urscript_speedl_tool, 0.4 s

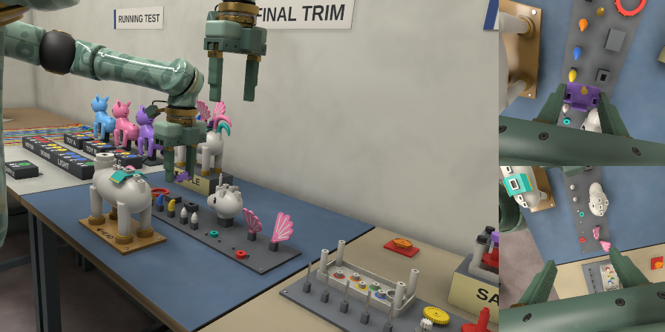R -26 53 701, 0 100 0, 68 0 74, 76. L -137 249 825, 1 100 1, 68 -1 74, 45. Base. Camera 355, 2 25 97, 100 -8 0

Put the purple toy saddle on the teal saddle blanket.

speedl(in_tool([0.000, 0.000, 0.000, 0.00, 0.00, 0.00]), a=5) # right
rq_move(78) # right
speedl(in_tool([-0.023, -0.145, -0.126, 0.00, 0.00, 0.00]), a=5) # left
rq_move(174) # left
set_base([0.000, 0.000, 0.000])
